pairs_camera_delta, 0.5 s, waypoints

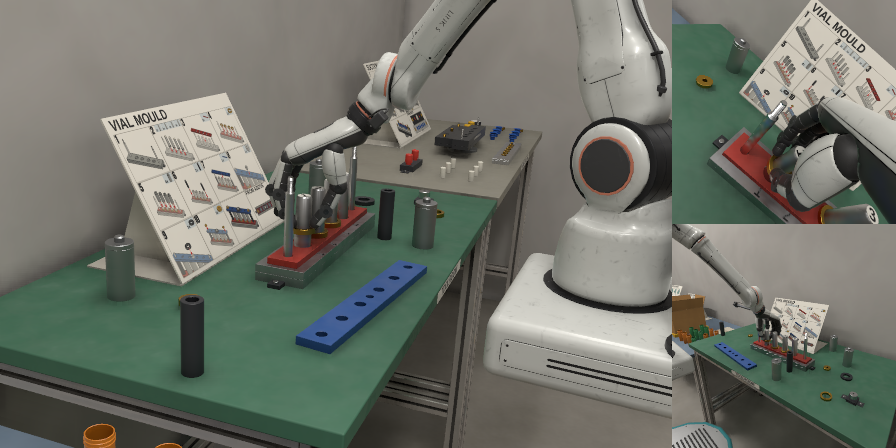R -51 -8 1319, -9 96 27, -98 -13 14, 23, tips 23 52 172, 35 92 176, 6 100 176, -17 111 173, -39 114 155. Base. Camera 480, 5 -95 -30

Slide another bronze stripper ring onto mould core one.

position x=-1 y=+25 z=+8 rotation rx=+0.2 ry=+0.0 rz=+0.2 grip=-15 thumb thumb_x=+3 thumb_y=+18 thumb_z=-7 index index_x=-1 index_y=-7 index_z=-3 middle middle_x=+1 middle_y=-9 middle_z=-3 ring ring_x=+0 ring_y=+0 ring_z=+0 little little_x=+0 little_y=+0 little_z=+0
